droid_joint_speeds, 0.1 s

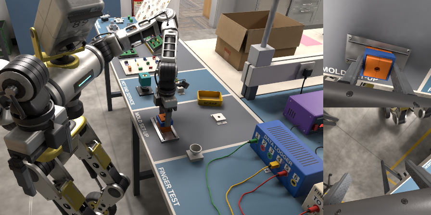R joints 23 134 -1 111 137 -97 14, 268 -380 288, 0 0 -100, 0 100 0, 110. L joints 117 40 -117 121 -76 72 113, 359 137 58, 0 0 -100, 62 -79 0, 54. Torso joints 377. Base. Camera 588 -675 723, -23 78 -59, 95 32 4

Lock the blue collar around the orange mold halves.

[0.00, 0.00, 0.00, 0.00, 0.00, 0.00, 0.00, 0.00, -0.11, -0.03, -0.07, 0.00, -0.14, -0.10, 0.05, 0.58, 0.000, 0.000, 0.000, 0.00]
